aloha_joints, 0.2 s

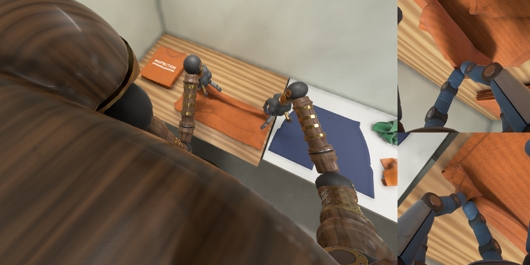R joints 35 46 -81 96 39 -93 -49, 694 -78 875, 17 3 -99, -18 98 0, 0, tips 0 -9 179, 115 0 177, 0 10 180, -115 0 177. L joints -81 9 102 132 -3 -103 -15, 565 369 952, 45 8 -89, -88 -16 -45, 0, tips 0 7 180, 115 0 177, 1 -11 179, -115 0 177. Torso joints 440. Base. Head 38 70. Camera 79 34 1656, 26 21 -94, 61 -79 0
[-1.414, 0.154, 1.785, 2.303, -0.047, -1.806, -0.255, 0.00, 0.000, 0.007, 0.180, 0.115, 0.000, 0.177, 0.001, -0.011, 0.179, -0.115, 0.000, 0.177, 0.614, 0.795, -1.410, 1.668, 0.682, -1.625, -0.852, 0.00, 0.000, -0.009, 0.179, 0.115, 0.000, 0.177, 0.000, 0.010, 0.180, -0.115, 0.000, 0.177, 0.440, 0.000, 0.000, 0.000, 0.656, 1.227]

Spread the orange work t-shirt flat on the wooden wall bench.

[-1.481, 0.232, 1.898, 2.318, -0.081, -1.768, -0.331, 0.00, 0.000, -0.019, 0.161, 0.116, 0.000, 0.177, 0.000, 0.025, 0.153, -0.116, 0.000, 0.177, 0.625, 0.788, -1.416, 1.675, 0.676, -1.619, -0.853, 0.00, 0.000, 0.016, 0.162, 0.116, 0.000, 0.177, 0.000, -0.026, 0.152, -0.116, 0.000, 0.177, 0.441, 0.000, 0.000, 0.000, 0.655, 1.227]
